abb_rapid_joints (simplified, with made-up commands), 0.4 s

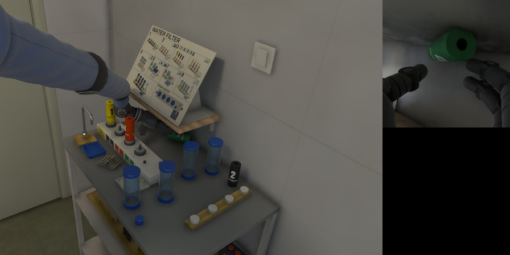R joints 63 -6 -109 17 -56 -62 78, 1049 -234 57, 47 -79 -38, 82 55 -14, 56, tips 0 -40 177, 15 38 178, -15 38 178. Torso joints 922. Base. Camera -124 -708 814, 81 28 -51, 37 -92 8
MoveAbsJ [63.2,-5.6,-108.8,17.2,-56.0,-61.7,77.5], v10, fine, tool0;
g_MoveTo 55.5;
Set_thumb [0.0,-39.8,176.7];
Set_index [15.2,38.2,178.2];
Set_middle [-15.2,38.2,178.4];
Set_torso [922.2];
Set_base [0.0,0.0,0.0];

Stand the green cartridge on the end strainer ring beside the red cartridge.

MoveAbsJ [63.1,-4.9,-105.3,17.8,-55.2,-63.9,77.5], v40, fine, tool0;
g_MoveTo 55.9;
Set_thumb [0.0,-40.0,176.8];
Set_index [15.2,38.4,178.2];
Set_middle [-15.2,38.4,178.4];
Set_torso [920.9];
Set_base [0.0,-0.1,0.0];
